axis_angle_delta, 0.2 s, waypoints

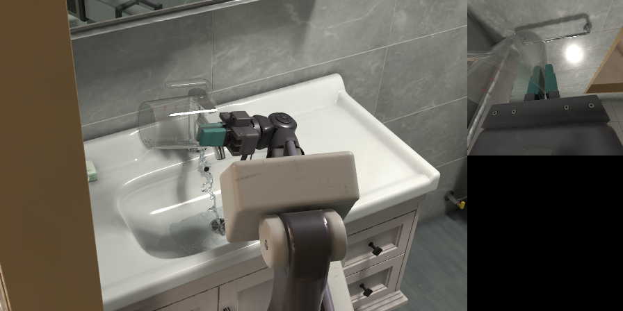R 648 -82 256, 7 98 20, -100 7 1, 6. Camera -415 465 1142, 68 -40 -62, -48 -88 3

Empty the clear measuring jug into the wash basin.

position: 0.0 -0.1 0.3; rotation: 0.97 -0.25 -0.02 1.2; gripper: 0.0
